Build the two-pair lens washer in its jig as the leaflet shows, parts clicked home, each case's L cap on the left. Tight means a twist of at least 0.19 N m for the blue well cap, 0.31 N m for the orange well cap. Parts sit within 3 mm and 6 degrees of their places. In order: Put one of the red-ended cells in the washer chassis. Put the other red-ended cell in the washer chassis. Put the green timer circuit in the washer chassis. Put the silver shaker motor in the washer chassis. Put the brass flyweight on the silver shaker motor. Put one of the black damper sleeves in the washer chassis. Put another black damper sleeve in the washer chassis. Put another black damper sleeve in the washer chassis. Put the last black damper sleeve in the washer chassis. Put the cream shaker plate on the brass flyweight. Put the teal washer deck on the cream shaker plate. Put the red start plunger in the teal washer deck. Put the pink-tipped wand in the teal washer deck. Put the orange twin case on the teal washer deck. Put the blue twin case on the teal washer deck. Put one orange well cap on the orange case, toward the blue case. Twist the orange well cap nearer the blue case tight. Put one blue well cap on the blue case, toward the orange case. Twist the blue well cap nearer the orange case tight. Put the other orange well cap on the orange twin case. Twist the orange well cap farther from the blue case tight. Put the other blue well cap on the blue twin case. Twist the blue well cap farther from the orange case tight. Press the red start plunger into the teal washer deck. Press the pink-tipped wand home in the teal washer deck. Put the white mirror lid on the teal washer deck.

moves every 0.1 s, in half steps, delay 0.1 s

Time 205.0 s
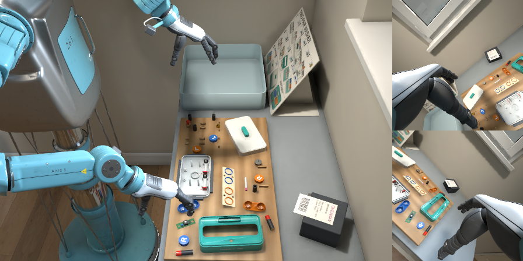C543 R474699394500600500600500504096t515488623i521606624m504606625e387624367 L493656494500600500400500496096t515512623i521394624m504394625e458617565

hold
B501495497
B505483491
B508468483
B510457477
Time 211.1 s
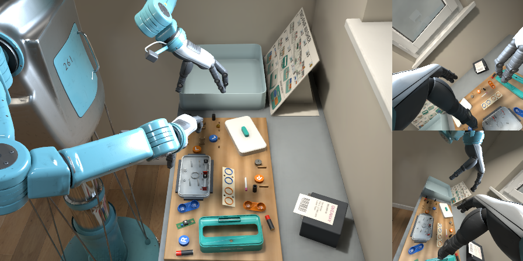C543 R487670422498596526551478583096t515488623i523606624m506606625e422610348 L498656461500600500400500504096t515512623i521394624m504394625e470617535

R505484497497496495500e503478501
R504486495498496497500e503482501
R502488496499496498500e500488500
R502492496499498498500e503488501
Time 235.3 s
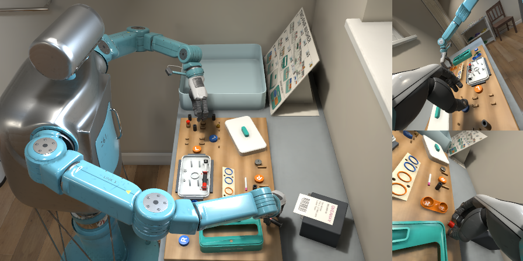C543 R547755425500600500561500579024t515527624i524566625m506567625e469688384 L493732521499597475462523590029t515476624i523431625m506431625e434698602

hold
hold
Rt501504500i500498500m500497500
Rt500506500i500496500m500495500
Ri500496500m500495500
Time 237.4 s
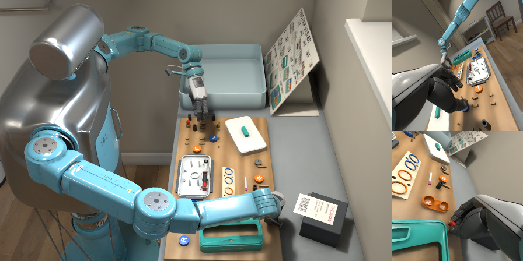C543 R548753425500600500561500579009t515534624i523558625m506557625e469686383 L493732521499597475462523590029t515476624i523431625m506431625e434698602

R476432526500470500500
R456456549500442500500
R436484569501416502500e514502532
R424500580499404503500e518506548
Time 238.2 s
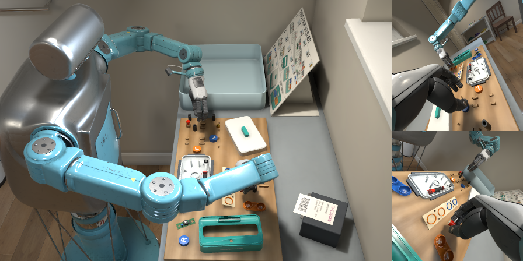C543 R524742449501600500462500593009t515534624i523558625m506557625e475684398 L493732521499597475462523590029t515476624i523431625m506431625e434698602

R423502583498402501500e515500598
R424500580500404500500e509498597
R427500575500408500500e502498597
R438504565500420500500e495500590
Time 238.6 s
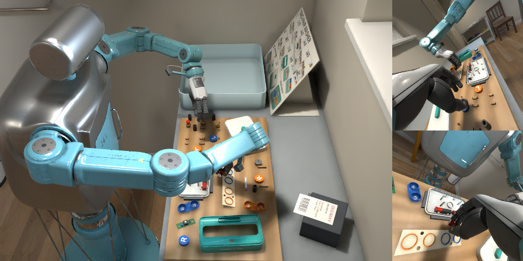C543 R507742467500600500410500544009t515534624i523558625m506557625e477684419 L493732521499597475462523590029t515476624i523431625m506431625e434698602

R449510553498436501500e492502575
R469522533498462501500
R487530513500484500500
R497524502
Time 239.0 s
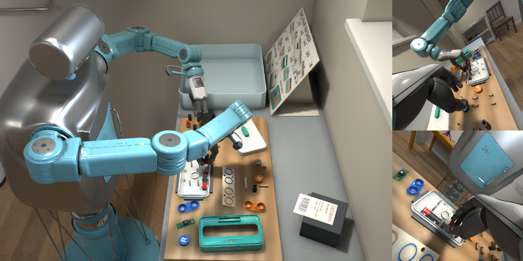C543 R498746476500600500400500506009t515534624i523558625m506557625e476686430 L493732521499597475462523590029t515476624i523431625m506431625e434698602

hold
R500500500500500500500
hold
hold
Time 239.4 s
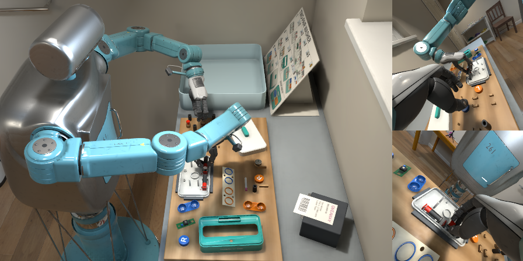C543 R498748477500600500400500505009t515534624i523558625m506557625e475686430 L493732521499597475462523590029t515476624i523431625m506431625e434698602

hold
R500508500
R498516501
R498518501
R500516500
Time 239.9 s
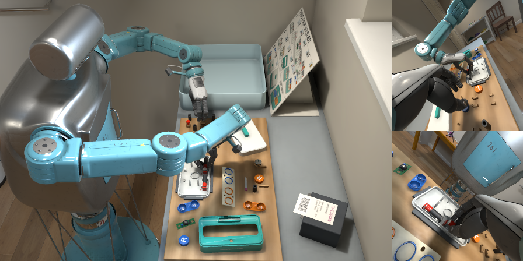C543 R498750477500600500400500505009t515534624i523558625m506557625e475688431 L493732521499597475462523590029t515476624i523431625m506431625e434698602

R500510500
hold
hold
Rt500508498i500496499m500496499
R500502500500498500500t500501500i500499500m500499500
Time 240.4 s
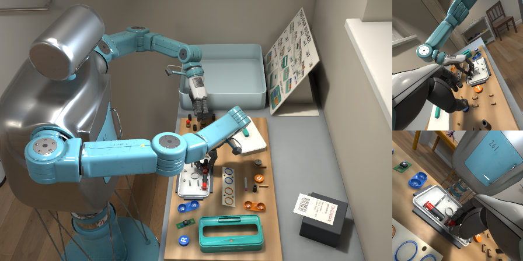C543 R498751477500600500400500505009t515534624i523558625m507557625e475689431 L493732521499597475462523590029t515476624i523431625m506431625e434698602

Rt500499500i500501500m500501500
R500502500500500500500t500499500i499502500m500502500
Rt500498500i500502500m500503500
R500498500i500502500
R500482500t500498500
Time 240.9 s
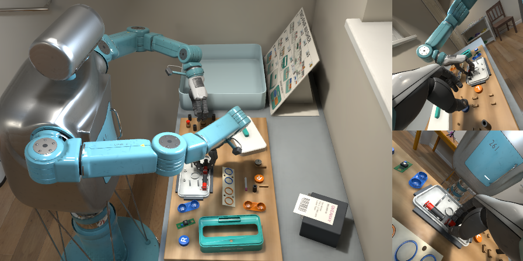C543 R498752477500600500400500505014t515531625i523560626m507560626e475689431 L493732521499597475462523590029t515476624i523431625m506431625e434698602

R500466500500504500500t500505500i500496500m500496500
R501470502500528500500t500507500i500494500m500494500
R502484503500554500500i500494500m500494500e508494444
R501494504500580500500t500507499i500493499m500494499e507500416
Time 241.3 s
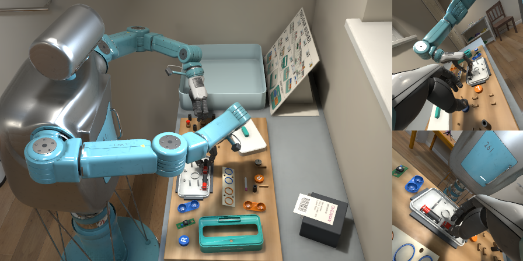C543 R498746477500600500402500518007t515535625i524557626m507557626e476686424 L493732521499597475462523590029t515476624i523431625m506431625e434698602

R502498506500598500500t500506499m500495499
R501500509503606501500t500506500i500496500e496504390
R503500508503606501500t500502500i500499500e491494396
R502500506501604502500t501507498i499496499m499496499e486484411
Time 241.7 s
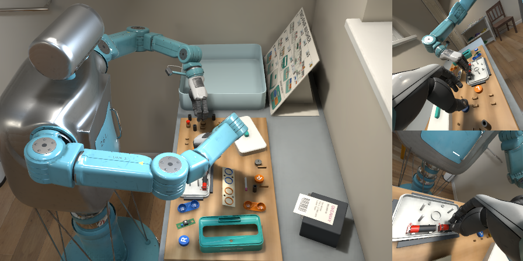C543 R498746478500600499438501578000t515541625i524552626m507552625e476686403 L493732521499597475462523590029t515476624i523431625m506431625e434698602

R500500507502596499500t501513495i498493497m499493497
R500508507502574499500
R499516506503550501500t500503499i499498499m500498499
R499524503501528502500
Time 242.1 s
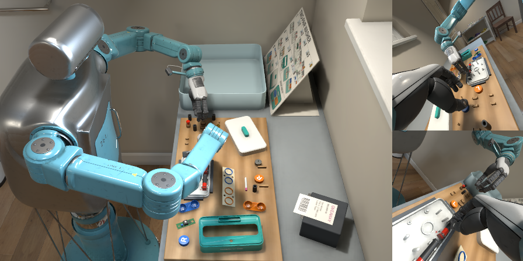C543 R498747480500600499495501600000t515543624i524550625m506550625e474682393 L493732521499597475462523590029t515476624i523431625m506431625e434698602

R500526500500514500500e500500500
R500528500t501506498i500497499m500497499e500504500
R500534500t501512496i499494498m499495497e501514504
Rt501516494i498492497m499493496
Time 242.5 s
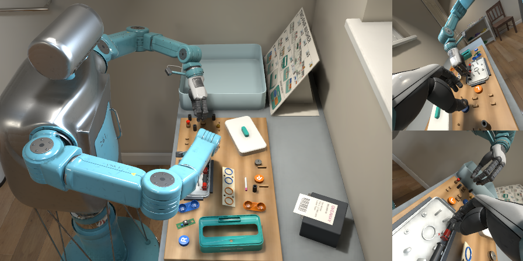C543 R498749480501600500506500600000t515542624i524550625m507550625e474681393 L493732521499597475462523590029t515476624i523431625m506431625e434698602

R499528498t501515494
hold
Ri498493497
R500522500
R500500500
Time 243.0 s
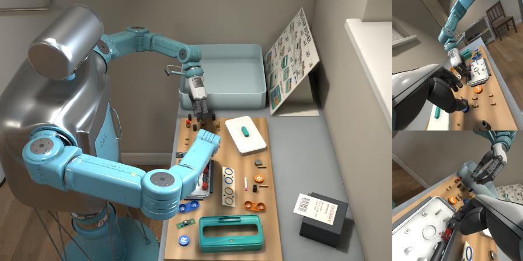C543 R498750480500600500505500600000t516543624i524549625m506549624e474681393 L493732521499597475462523590029t515476624i523431625m506431625e434698602

R499474496501504502500t501513495
R496460479500528500500t501505497i499500499m500501499
R488460460500552500500t500491500i501511501m500512501e483452449
R481474450500568500500t500482500i501518501m500519501e473488438
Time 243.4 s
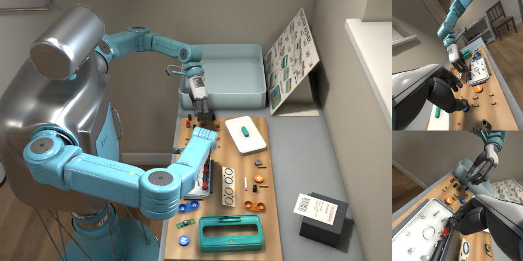C543 R497743476500600500525500597000t516543623i524552625m506552624e472675386 L493732521499597475462523590029t515476624i523431625m506431625e434698603

R481488446500576500500t500482501m500517501e469520439
R483496442500584500500i499510500e471530450
R481498436500592500500e474530462
R479498430500602500500e482530476
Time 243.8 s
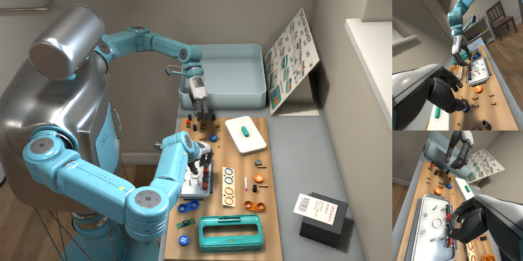C543 R493742463500600499576501565028t516526624i524568626m506569625e466680375 L493732521499597475462523590029t515476624i523431625m506431625e434698602

R479496425500608500500e493528493
R478498423500608500500e500528507
R478500423500608500500e507526517
R476500425498608501500e512516526
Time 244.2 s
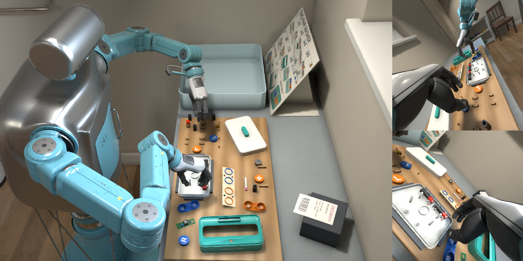C543 R488741447500600501600500492029t516525624i524568626m506569625e464686375 L493732521499597475462523590029t515476624i523431625m506431625e434698602

R476500425497606502500e520484530
R476500425497606502500e522454526
R479498430497598502500e519442521
R482498440497586502500e513442516
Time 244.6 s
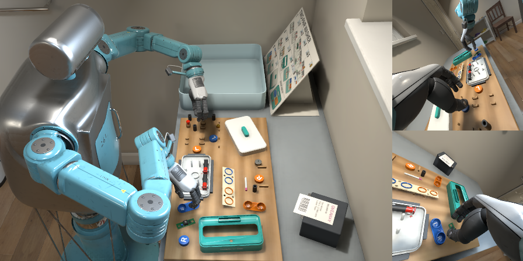C543 R483741431500600501566501425029t516525624i524568626m506569625e468679379 L493732521499597475462523590029t515476624i523431625m506431625e434698602

R486498454497566502500e507454510
R491500468498546501500e502466503
R493500483498524501500e501482502
R498500494e501492502
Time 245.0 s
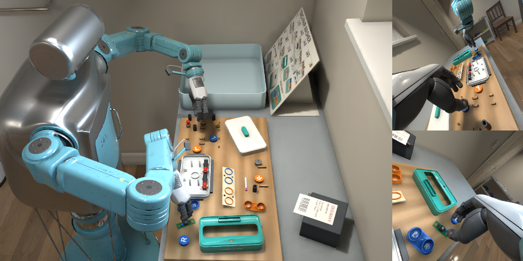C543 R480741423501600500536500407029t516525624i524568626m506569625e468672379 L493732521499597475462523590029t515476624i523431625m506431625e434698602

hold
hold
hold
R505524504e506502513
R512546507501502502500e511502519
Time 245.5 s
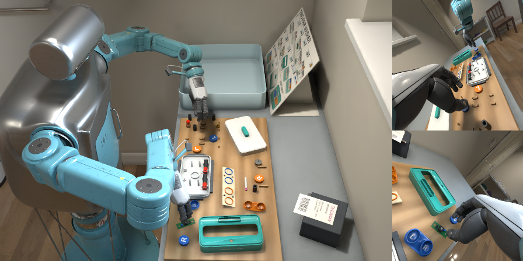C543 R481741423500600500536500407029t516525624i524568626m506569625e469672380 L493732521499597475462523590029t515476624i523431625m506431625e434698602

R509556506e511516519
R503554501e506526513
R500544500
R500528500
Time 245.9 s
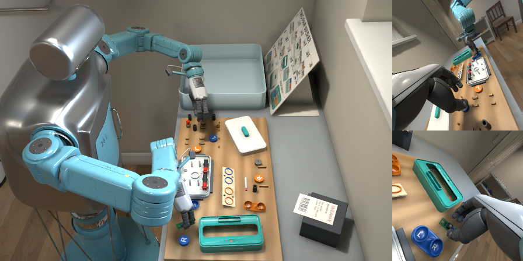C543 R482753424499600500535500406029t516525624i524568626m506569625e471676383 L493732521499597475462523590029t515476624i523431625m506431625e434698602

R498514501
R500504500
hold
Rt499501501i500497500m500498500
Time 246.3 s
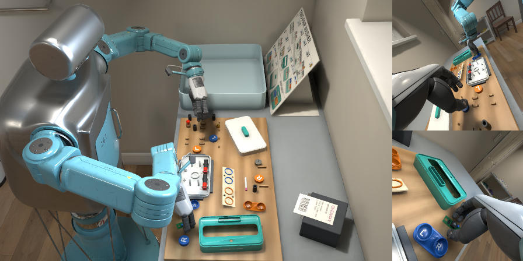C543 R482755424500600500535500406029t516525624i524568625m506569625e471677384 L493732521499597475462523590029t515476624i523431625m506431625e434698602

Rt499504501i500495500m500495500
Ri500494500
Rt500506500i500494500m500495500
Rt500506500i500494500m500495500
Rt500507499i500494499m500495500
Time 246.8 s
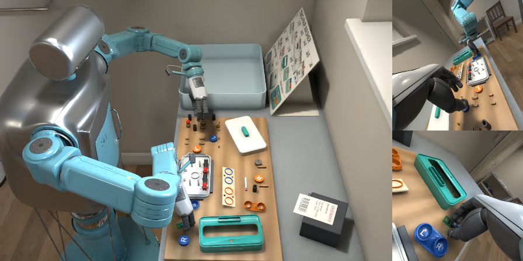C543 R482755424500600501535501406020t515528625i524562626m506563625e471677384 L493732521499597475462523590029t515476624i523431625m506431625e434698602

Rt500507499i500494499m500495500
Rt500507499i500494500m500495500
Rt500501499m500495500
Rt501505498i499500499m500499499
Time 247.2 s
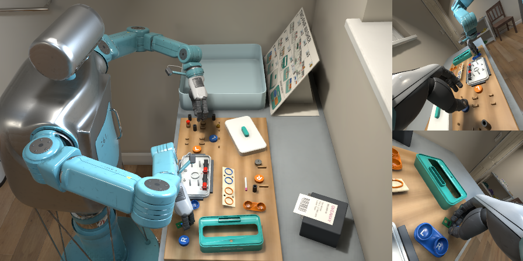C543 R482755424500600501535501406011t515531625i524556626m506558626e471677384 L493732521499597475462523590029t515476624i523431625m506431625e434698602

Rt501512497i499498498m500497498
Rt502518495i498496498m500495497
Rt502517495i499494498m500494497
Ri498492497m499492496
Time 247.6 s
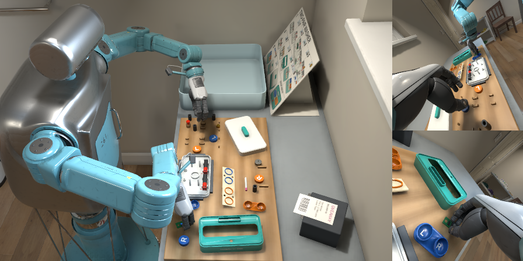C543 R482755424500600501535501406009t515533624i524557625m506558625e471677384 L493732521499597475462523590029t515476624i523431625m506431625e434698602

hold
hold
R500484500
R499462503500498500500
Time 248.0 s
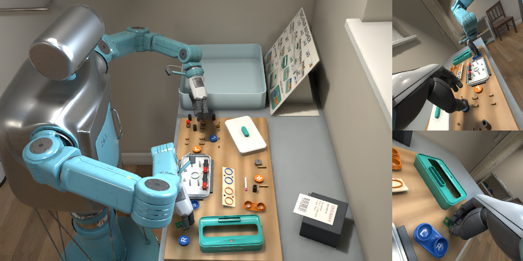C543 R482755424499600500535501406008t515534624i523556625m506558625e471676383 L493732521499597475462523590029t515476624i523431625m506431625e434698602

R500440514500488500500t500510497i499495498m500495498
R499434534500476500500
R499456568500454500500e517464544
R500484597500434500500e524480565
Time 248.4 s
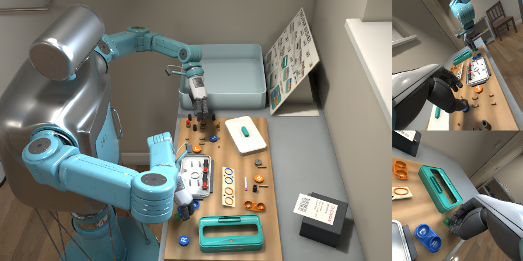C543 R482743430500600501547501412009t515534624i523557625m506558625e472669387 L493732521499597475462523590029t515476624i523431625m506431625e434698602

R498498609500424500500e523488574
R498500612500422500500t500511497i499494498m500494497e519488572
R498500609500422500500t500512496i499493498m500493497e513488563
R499502607502426499500t501514496e509490554
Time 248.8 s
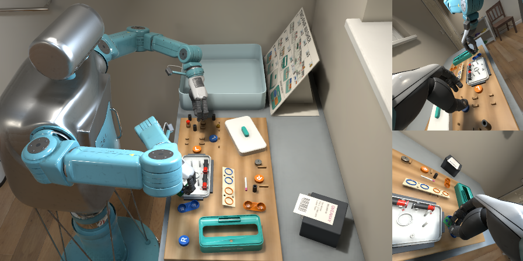C543 R482742453499600499587500450009t515534624i523557625m506558625e476666403 L493732521499597475462523590029t515476624i523431625m506431625e434698602

R500510594503436501500t501515495i499492497m500492496e506496544
R499520575503448501500e503504534
R498530544503468501500e503518519
R499534517502486499500e503534505
